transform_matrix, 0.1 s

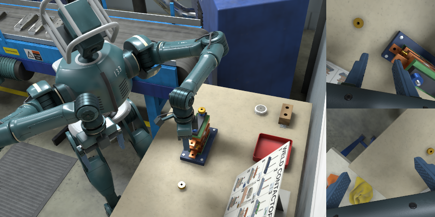R 385 -158 276, 0 0 -100, 0 100 0, 110. L 441 116 170, 1 0 -100, -78 62 0, 42. Base. Camera 1063 -327 1076, -62 37 -69, 59 80 -11
right matrix: -1.000 -0.001 -0.001 0.385 -0.001 1.000 0.001 -0.158 0.001 0.001 -1.000 0.276; gripper: 0.110
left matrix: -0.624 -0.782 0.008 0.441 -0.782 0.624 0.004 0.116 -0.008 -0.004 -1.000 0.170; gripper: 0.042
base: 0.000 0.000 0.000

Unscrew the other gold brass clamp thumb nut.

right matrix: -1.000 -0.001 0.000 0.385 -0.001 1.000 0.000 -0.158 0.000 0.000 -1.000 0.277
left matrix: -0.899 -0.437 -0.003 0.419 -0.437 0.899 0.001 0.156 0.002 0.002 -1.000 0.193
